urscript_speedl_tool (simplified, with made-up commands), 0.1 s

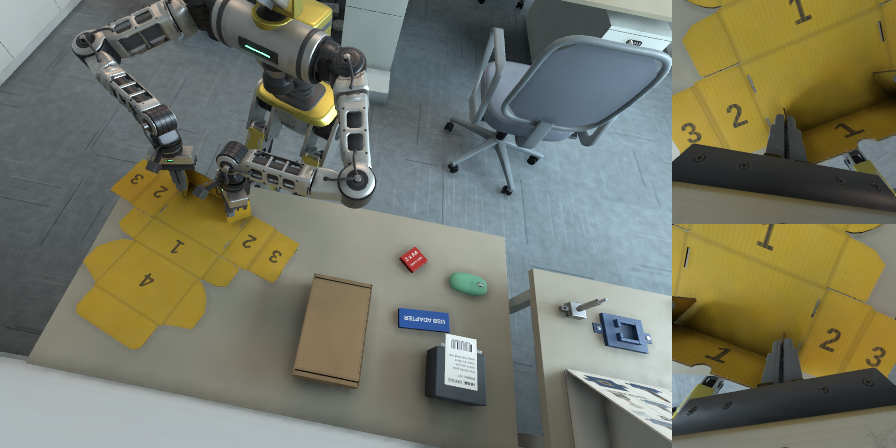R -364 853 560, 0 97 -23, -100 -2 -9, 3. L -218 853 481, -19 97 -13, -46 2 89, 2. Base. Camera 916, 8 88 47, 100 -9 0

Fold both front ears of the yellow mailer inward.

right: speedl(in_tool([-0.005, -0.047, -0.003, 0.24, 0.07, -0.83]), a=5)
right: rq_move(254)
left: speedl(in_tool([-0.004, 0.048, 0.002, -0.17, 0.07, 0.84]), a=5)
left: rq_move(255)
set_base([0.000, 0.000, 0.00])
